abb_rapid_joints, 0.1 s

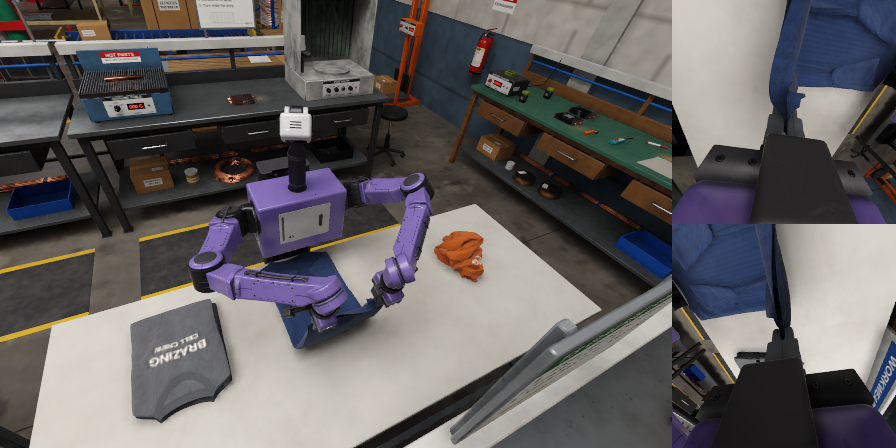R joints 107 27 89 77 -14 -138 17, 511 -112 1085, -22 0 -97, 97 0 -22, 4. L joints 127 22 57 81 101 109 101, 501 104 1063, -22 0 -98, -98 0 22, 8. Torso joints 729. Base. Camera 944 -322 1909, -65 36 -67, 43 90 7
T_ROB_R: MoveAbsJ [107.0,27.0,89.4,77.4,-13.6,-137.9,16.6], vmax, fine, tool0;
T_ROB_R: g_MoveTo 4.4;
T_ROB_L: MoveAbsJ [127.5,21.6,57.2,81.5,101.1,109.4,100.5], vmax, fine, tool0;
T_ROB_L: g_MoveTo 7.5;
Set_torso [728.7];
Set_base [0.0,0.0,0.0];

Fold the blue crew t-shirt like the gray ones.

T_ROB_R: MoveAbsJ [113.7,30.1,89.4,83.8,-7.6,-140.0,22.3], vmax, fine, tool0;
T_ROB_R: g_MoveTo 0.0;
T_ROB_L: MoveAbsJ [134.2,24.5,59.2,87.9,101.2,111.0,103.8], vmax, fine, tool0;
T_ROB_L: g_MoveTo 7.3;
Set_base [-0.1,0.0,0.0];
